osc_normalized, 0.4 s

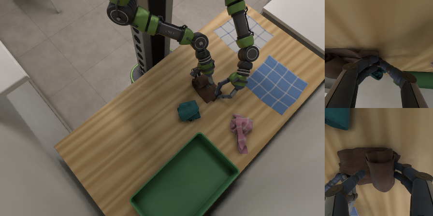R 383 -84 815, 12 -2 -99, -98 13 -12, 63, tips 0 -41 146, 12 40 147, -12 39 147. L 494 -74 804, -17 -70 -69, 97 -24 0, 4, tips 0 11 146, 12 -10 147, -12 -10 147. Base. Camera 587 -572 1750, -24 23 -94, 68 73 1

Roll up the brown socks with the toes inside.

[0.078, -0.012, 0.033, 0.000, 0.000, 0.000, 0.00, 0.000, 0.000, 0.000, 0.000, 0.000, 0.000, 0.000, 0.000, 0.000, 0.000, 0.000, 0.000, 0.000, 0.000, 0.000, 0.91, 0.000, 0.000, 0.000, 0.000, 0.000, 0.000, 0.000, 0.000, 0.000, 0.000, 0.000, 0.000]
